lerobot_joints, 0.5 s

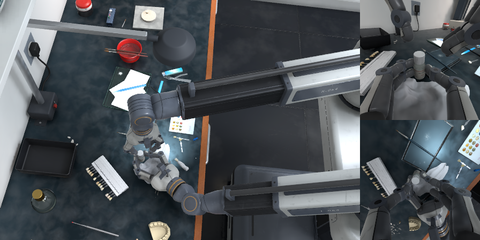R joints -17 87 242 0 -87 169, 683 26 98, 0 0 -100, -88 -47 0, 39, tips 0 -29 146, 12 28 147, -12 28 147. L joints 1 58 120 104 -42 -31, 689 29 30, 73 -63 -26, -65 -76 0, 16, tips 0 16 144, 12 -17 146, -12 -17 146. Torso joints 651. Camera 587 491 1180, -1 -47 -88, -99 -9 6
{"right_j1.pos": -17.3, "right_j2.pos": 86.7, "right_j3.pos": 242.0, "right_j4.pos": -0.1, "right_j5.pos": -86.6, "right_j6.pos": 169.1, "right_grip.pos": 31, "right_thumb_x.pos": 0.0, "right_thumb_y.pos": -28.6, "right_thumb_z.pos": 145.8, "right_index_x.pos": 11.5, "right_index_y.pos": 27.9, "right_index_z.pos": 146.8, "right_middle_x.pos": -11.5, "right_middle_y.pos": 27.9, "right_middle_z.pos": 146.8, "left_j1.pos": 1.5, "left_j2.pos": 58.1, "left_j3.pos": 120.5, "left_j4.pos": 103.7, "left_j5.pos": -41.6, "left_j6.pos": -31.3, "left_grip.pos": 13, "left_thumb_x.pos": 0.0, "left_thumb_y.pos": 16.1, "left_thumb_z.pos": 143.9, "left_index_x.pos": 11.5, "left_index_y.pos": -17.1, "left_index_z.pos": 146.3, "left_middle_x.pos": -11.5, "left_middle_y.pos": -16.9, "left_middle_z.pos": 145.9, "t1.pos": 651.5}

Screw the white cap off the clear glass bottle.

{"right_j1.pos": -17.0, "right_j2.pos": 87.6, "right_j3.pos": 242.6, "right_j4.pos": 0.4, "right_j5.pos": -87.7, "right_j6.pos": 168.9, "right_grip.pos": 31, "right_thumb_x.pos": 0.0, "right_thumb_y.pos": -28.8, "right_thumb_z.pos": 145.8, "right_index_x.pos": 11.5, "right_index_y.pos": 27.6, "right_index_z.pos": 147.0, "right_middle_x.pos": -11.5, "right_middle_y.pos": 27.6, "right_middle_z.pos": 147.0, "left_j1.pos": -6.2, "left_j2.pos": 57.4, "left_j3.pos": 76.1, "left_j4.pos": 128.2, "left_j5.pos": -23.5, "left_j6.pos": -46.6, "left_grip.pos": 1, "left_thumb_x.pos": 0.0, "left_thumb_y.pos": -13.8, "left_thumb_z.pos": 126.3, "left_index_x.pos": 11.5, "left_index_y.pos": 8.5, "left_index_z.pos": 134.4, "left_middle_x.pos": -11.5, "left_middle_y.pos": 8.3, "left_middle_z.pos": 134.2, "t1.pos": 651.5}
